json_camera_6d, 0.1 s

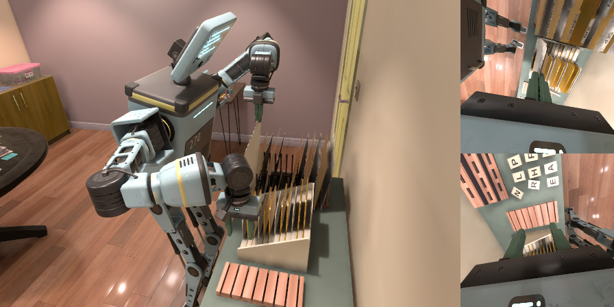R 28 223 842, 6 86 50, -96 -8 26, 50. L 109 -135 1154, 1 85 53, 97 13 -23, 1. Base. Camera 1686, -5 -87 -49
{"right": {"position": [0.028, 0.223, 0.842], "rotation": [-0.265, 0.497, -0.827, -0.963, -0.085, 0.257], "gripper": 0.050}, "left": {"position": [0.109, -0.135, 1.154], "rotation": [0.260, -0.513, 0.818, 0.966, 0.127, -0.227], "gripper": 0.001}, "base": [0.000, 0.000, 0.000]}

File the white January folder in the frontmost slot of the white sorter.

{"right": {"position": [0.029, 0.223, 0.842], "rotation": [-0.265, 0.496, -0.827, -0.963, -0.084, 0.257], "gripper": 0.050}, "left": {"position": [0.106, -0.100, 1.180], "rotation": [0.260, -0.509, 0.820, 0.965, 0.128, -0.227], "gripper": 0.000}, "base": [0.000, 0.000, 0.000]}
